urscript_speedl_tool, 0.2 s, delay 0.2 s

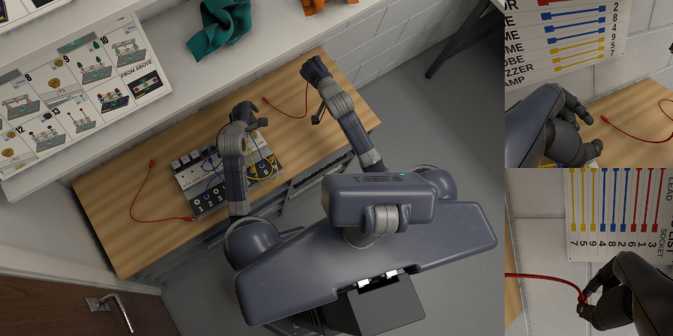R 218 1195 767, 28 61 74, -85 -21 49, 1, tips 15 35 124, 16 58 126, 7 45 63, -10 43 56, -22 41 51. L 26 1236 606, 51 81 28, 35 10 -93, 12, tips 15 -28 124, 15 -66 125, 7 -43 74, -10 -40 66, -22 -39 59. Base. Camera 1444, 1 95 32, 100 -1 0

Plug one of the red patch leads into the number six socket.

speedl(in_tool([-0.159, 0.026, -0.104, 0.18, -0.10, 0.37]), a=5) # right
rq_move(255) # right
set_thumb([0.000, 0.000, 0.000]) # right
set_index([0.000, 0.000, 0.000]) # right
set_middle([0.000, 0.000, 0.000]) # right
set_ring([0.000, 0.000, 0.000]) # right
set_little([0.000, 0.000, 0.000]) # right
speedl(in_tool([0.019, -0.070, 0.226, 0.11, -0.20, 0.02]), a=5) # left
rq_move(223) # left
set_thumb([0.000, 0.000, 0.000]) # left
set_index([0.000, 0.000, 0.000]) # left
set_middle([0.000, 0.000, 0.000]) # left
set_ring([0.000, 0.000, 0.000]) # left
set_little([0.000, 0.000, 0.000]) # left
set_base([0.000, 0.000, 0.00])
